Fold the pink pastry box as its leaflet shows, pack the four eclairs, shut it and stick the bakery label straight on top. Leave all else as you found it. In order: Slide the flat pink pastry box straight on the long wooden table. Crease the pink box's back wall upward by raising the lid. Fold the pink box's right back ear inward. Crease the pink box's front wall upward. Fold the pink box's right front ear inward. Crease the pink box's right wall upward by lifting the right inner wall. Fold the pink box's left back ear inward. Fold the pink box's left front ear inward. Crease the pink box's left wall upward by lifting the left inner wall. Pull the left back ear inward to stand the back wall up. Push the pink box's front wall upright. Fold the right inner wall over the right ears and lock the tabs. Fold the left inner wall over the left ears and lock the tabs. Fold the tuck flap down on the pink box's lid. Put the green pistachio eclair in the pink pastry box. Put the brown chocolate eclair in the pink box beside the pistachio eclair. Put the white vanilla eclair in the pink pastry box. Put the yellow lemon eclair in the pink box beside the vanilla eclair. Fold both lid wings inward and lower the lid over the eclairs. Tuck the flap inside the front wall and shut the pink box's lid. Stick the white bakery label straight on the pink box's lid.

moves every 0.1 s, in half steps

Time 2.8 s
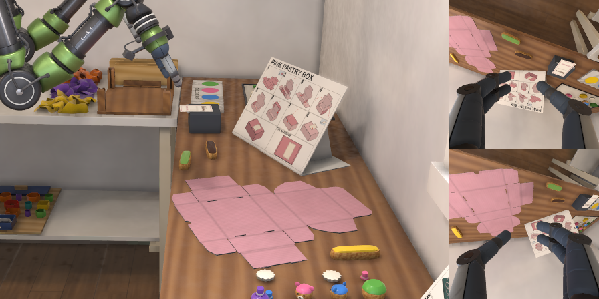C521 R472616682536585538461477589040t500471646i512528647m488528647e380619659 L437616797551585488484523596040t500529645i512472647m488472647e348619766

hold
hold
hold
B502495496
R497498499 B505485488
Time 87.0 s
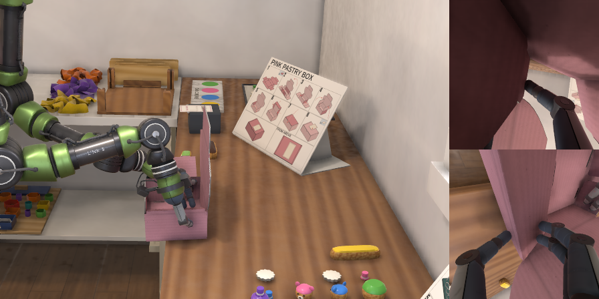C521 R484691638533584543489459590039t500472645i512530646m488526646e382647605 L483695692592535481517509598000t500507645i512492646m488492647e355646719

R499514503467500497500i500495500m500497500
R500512500469500496500t500504500i500495499m500497500
R499512498472500497500i500495499m500497500
R501512497473500496500t500503500i500495500m500497500
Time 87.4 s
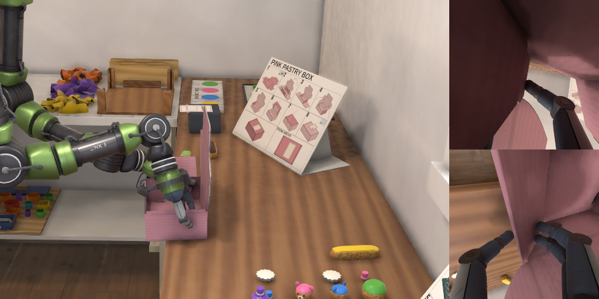C521 R484693638534590528488475596032t500475645i512526646m488523646e384647606 L483695692592535481517509598000t500507645i512492646m488492647e355646719

R501510497477500498500t500503500i500495500m500497500 Lt500493497i500507497
R501508497482500497500
R501506497485500498500t500503500i500496500m500497500
R499506498487500499500t500503500
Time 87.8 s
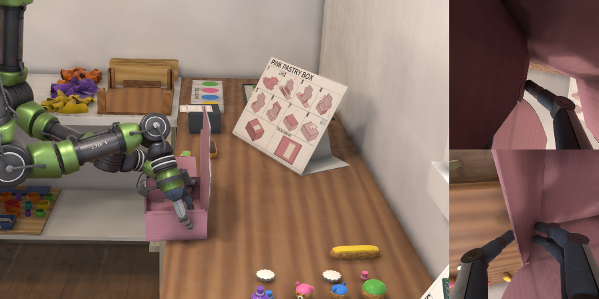C521 R485694637536592518488485598026t500478645i512524646m488521646e385647608 L483695692592535481517509598000t500508645i512493646m488492647e355646719

Rt500503499m500497499
Rt500503499i500496499m500497499
Rt500503499m500497499
Rt500503499i500495499m500496499
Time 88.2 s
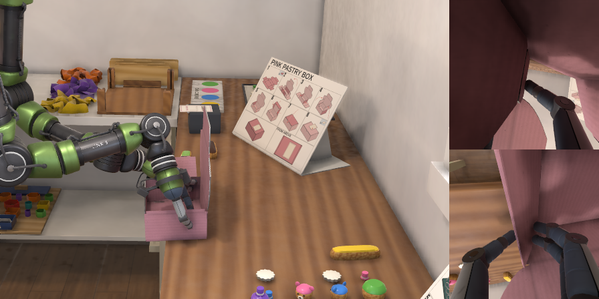C521 R484694637536592516488488599022t500481644i512522646m488519645e385647608 L483695692592535481517509598000t500508645i512493646m488492647e355646719

Rt500504499
Rt500504499i500495499m500495499
Rt500505499i500494499
Rt500506499i500494499m500494499
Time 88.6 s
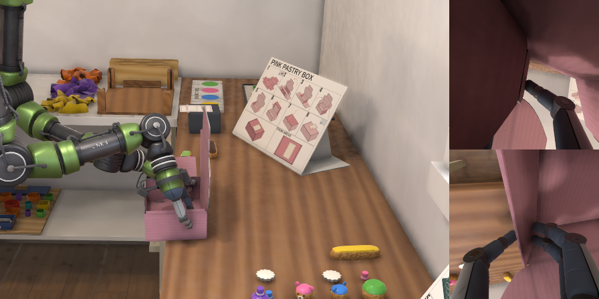C521 R484695637536592516488488599019t500482644i512521646m488518645e385647608 L483695692592535481517509598000t500508645i512493646m488492647e355646719

Rt500507498i500493499 Lt500491497i500508497m500511495
R499504498498496497500t500508497i500492498m500493498 Lt500485493i500513494m500516492
R496508498495492492500t500509497i500491498m500492498 Lt500481490i500516492m500520490
R495512496494492487500t500510497i500490497m500491497
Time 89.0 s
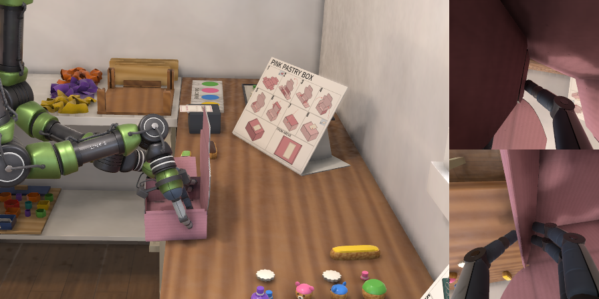C521 R484695637538591515486489598017t500484644i512520646m488516646e384647608 L483695692592535481517509598000t500507645i512493646m488493647e355646719

R495514496494496487500m500491497
R495516496494498487500t500510497i500489497m500490497
R495518496494502487500t500510496i500488496m500489496
R495522496494502487500t500510496i500487496m500489496
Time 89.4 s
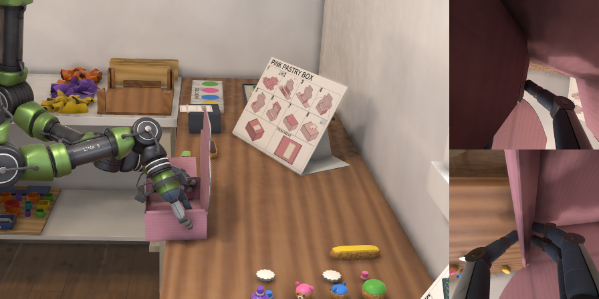C521 R484696636545588513485493599014t500486643i512519645m488515646e381647606 L483695692591536481517509598000t500507644i512493646m488493647e355646719

R495522496495502489500t500510496m500489496
R497518495497502492500t500510496i500488496m500488495 L501510502
R502510492t500511496i500488497m500488495 L506510498
R509508485499502498500 L515508490503500493500
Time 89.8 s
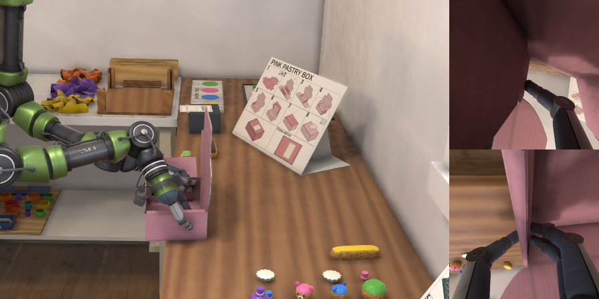C521 R485696636549586512485495599010t500488642i512516644m488514645e379647605 L484695692591536481517509598000t500507644i512493646m488493647e355646719

R518506476500504500500t500511496i500488497m500487495 L526508481502502492500
R528506466500506500500t500511496i500487496m500485494 L541508471502504492500
R538506459500506500500 L552508462502504492500
R545508452499506498500 L558508458503506493500
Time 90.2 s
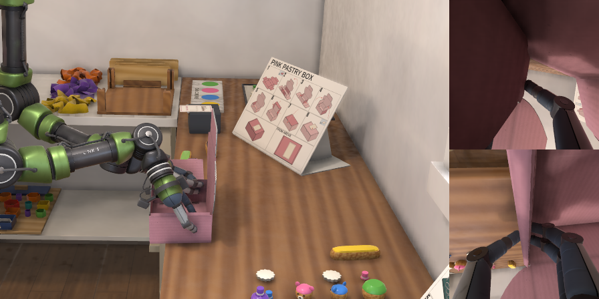C521 R488696631549586511488495599009t500489642i512516645m488514645e381647606 L489695687591536479519509598000t500507644i512493646m488493647e360647717

R549508450497508499500 L562508453503506493500
R549506450 L562508453500506493500
R547506451500508500500 L561506454501506490500
R543506456500506500500 L555506460
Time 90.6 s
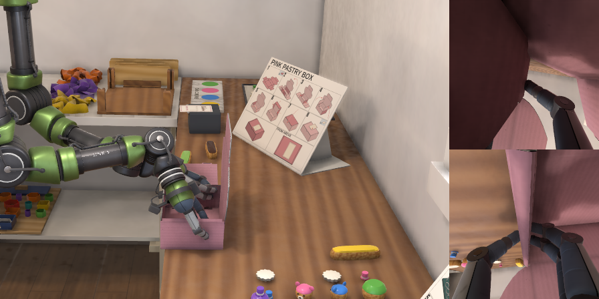C521 R496697624549587508491495600009t500489642i512516645m488514645e385647607 L499695680590537475523509597000t500507644i512493646m488493647e369648713

R536506460500506500500 L548506464501504490500
R530506469 L539506472
R521506477499504498500 L528506480501502490500
R512506485 L517506489
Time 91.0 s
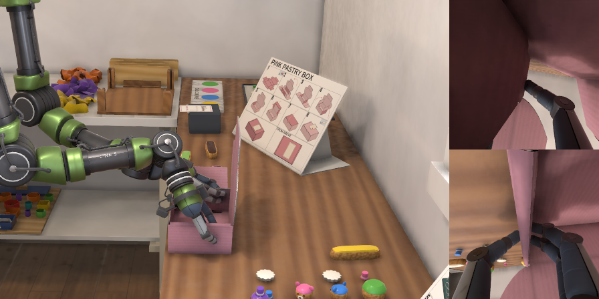C521 R500697619550587507493495600008t500489642i512516645m488513645e389646607 L504695675589537473525510596000t500507644i512493646m488493647e376647709

hold
Ri500487496m500485493
hold
hold
R494506502499504498500t500509496i500488496
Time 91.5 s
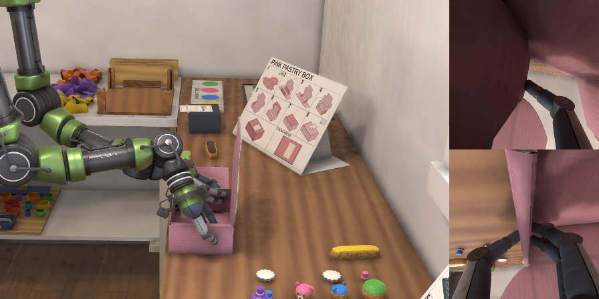C521 R500697619550586507494496600008t500489642i512516645m488513645e389646607 L505695675589537473525510596000t500507644i512493646m488493647e377647709

R486506504500506496500t500508498i500489497m500486494
R483516504498508485500t500507498i500490497m500487494
R485526502495506474500t500507498i500492498m500489495
R487534501492508465500i500494498m500490495 Lm500520489
